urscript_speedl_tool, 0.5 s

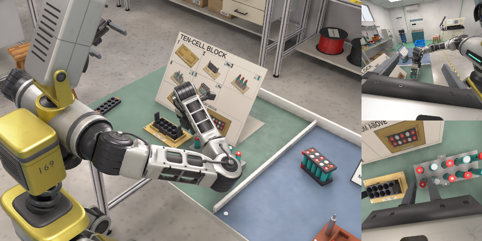R 57 910 1080, 21 95 22, 71 0 -70, 29. L -229 626 1198, 75 7 -66, -64 33 -70, 110. Base. Camera 996, 0 62 78, 100 0 0

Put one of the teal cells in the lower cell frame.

speedl(in_tool([-0.005, 0.001, 0.012, 0.00, 0.00, 0.00]), a=5) # right
rq_move(255) # right
speedl(in_tool([0.000, 0.000, 0.000, 0.00, 0.00, 0.00]), a=5) # left
rq_move(0) # left
set_base([0.000, 0.000, 0.000])
